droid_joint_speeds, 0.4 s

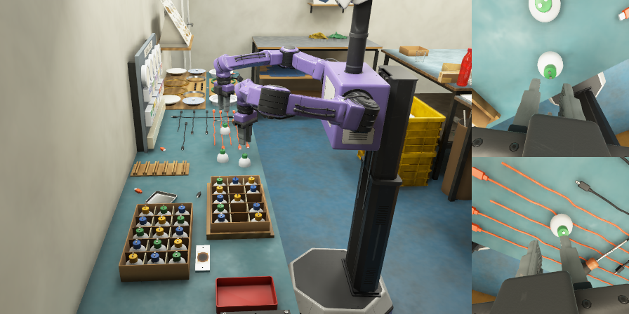R joints 101 57 78 88 -51 -106 19, 553 -331 142, 0 0 -100, 71 -71 0, 27. L joints 102 15 76 96 -51 -93 70, 445 -23 114, 0 0 -100, -60 -80 0, 27. Torso joints 737. Base. Camera 422 1488 778, 4 -90 -44, -100 -4 1

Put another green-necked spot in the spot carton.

[0.00, 0.00, 0.00, 0.00, 0.00, 0.00, 0.00, 0.72, -0.21, -0.04, -0.09, -0.04, -0.27, 0.17, -0.04, 0.58, 0.000, 0.000, 0.000, 0.000]
